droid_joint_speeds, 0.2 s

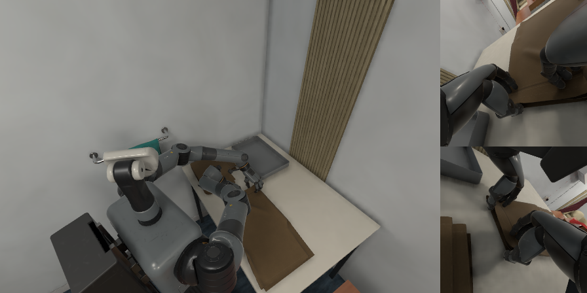R joints 76 -10 -101 53 64 -97 151, 522 106 19, 3 -7 -100, 42 -91 7, 38, tips 17 20 124, 26 73 124, 6 74 124, -15 71 121. L joints 67 33 -81 57 124 -48 -69, 637 63 19, 0 -5 -100, -10 99 -5, 35, tips 16 -20 124, 26 -72 125, 6 -72 124, -15 -72 121. Torso joints 618. Base. Camera -22 -399 1034, 52 56 -64, 69 -72 -8

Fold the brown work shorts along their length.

[0.00, 0.03, 0.00, 0.02, -0.01, 0.00, -0.01, 0.68, 0.000, 0.011, 0.000, -0.002, -0.014, 0.000, 0.000, -0.014, -0.001, -0.003, -0.022, 0.001, 0.00, -0.03, 0.01, -0.02, -0.01, 0.00, 0.01, 0.72, 0.000, -0.016, 0.001, -0.006, 0.013, 0.002, 0.000, 0.017, 0.003, 0.002, 0.018, 0.000, 0.000, 0.000, 0.000, 0.00]
